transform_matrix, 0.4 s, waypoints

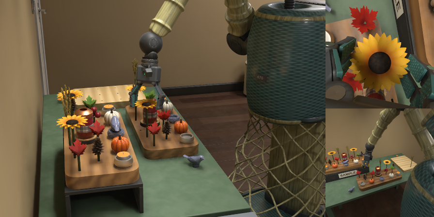R 722 -105 171, 22 15 -96, 57 -82 0, 89. Camera 1636 1154 746, -58 -73 -35, -79 62 0
matrix: 0.789 0.574 0.218 0.722 0.553 -0.819 0.154 -0.105 0.267 0.000 -0.964 0.171; gripper: 0.089

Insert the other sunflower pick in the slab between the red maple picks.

matrix: 0.787 0.576 0.220 0.722 0.556 -0.817 0.152 -0.105 0.267 0.003 -0.964 0.152; gripper: 0.079
